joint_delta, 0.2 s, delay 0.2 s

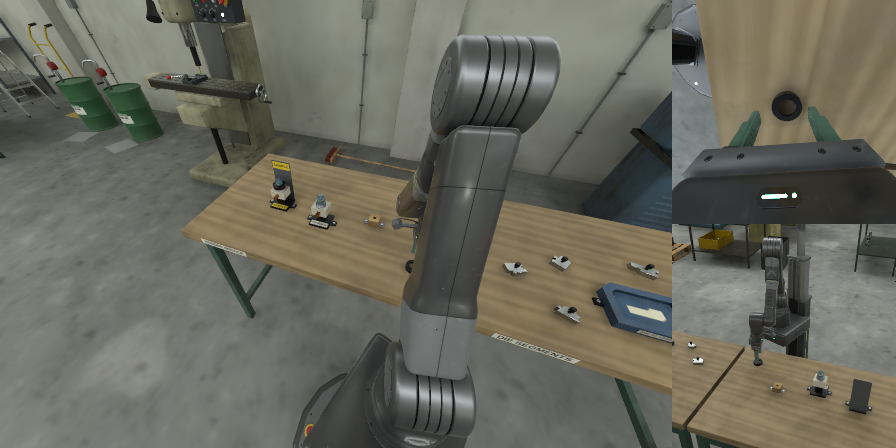R joints -31 36 107 0 37 -90, 425 146 903, 0 0 -100, 86 51 0, 68. Torso joints 486. Base. Camera -105 52 1531, 56 44 -70, 62 -78 0

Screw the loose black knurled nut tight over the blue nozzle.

R503521496500483497500 B500500500
